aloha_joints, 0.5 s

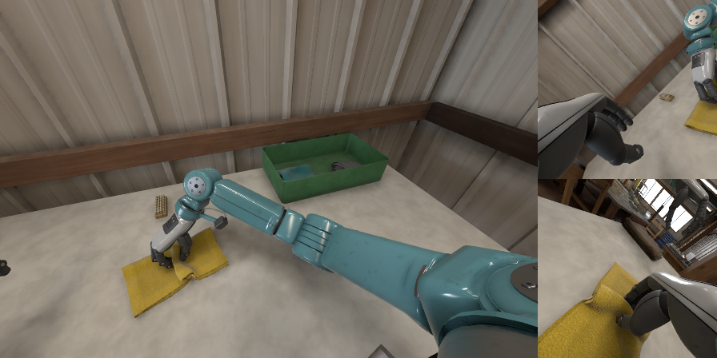R joints 59 8 -40 73 66 -83 -51, 537 -4 21, 0 3 -100, 0 100 3, 10, tips 16 37 123, 21 61 124, 4 63 124. L joints 42 67 -30 132 43 -54 40, 521 243 176, 38 -14 -91, -86 31 -41, 37, tips 15 -21 124, 21 -73 125, 4 -73 125. Torso joints 241. Base. Head -32 38. Camera 168 -46 508, 67 -42 -62, -53 -85 0
[0.736, 1.177, -0.519, 2.307, 0.750, -0.943, 0.689, 0.39, 0.015, -0.021, 0.124, 0.021, -0.073, 0.125, 0.004, -0.073, 0.125, 1.023, 0.143, -0.707, 1.281, 1.148, -1.442, -0.882, 0.10, 0.016, 0.037, 0.123, 0.021, 0.061, 0.124, 0.004, 0.063, 0.124, 0.241, 0.000, 0.000, 0.000, -0.558, 0.664]

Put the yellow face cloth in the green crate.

[0.736, 1.177, -0.519, 2.307, 0.750, -0.943, 0.690, 0.39, 0.015, -0.020, 0.124, 0.021, -0.073, 0.125, 0.004, -0.073, 0.125, 1.114, 0.145, -0.674, 1.361, 1.185, -1.556, -0.767, 0.00, 0.017, 0.046, 0.120, 0.021, 0.056, 0.123, 0.004, 0.060, 0.123, 0.241, 0.000, 0.000, 0.000, -0.556, 0.664]
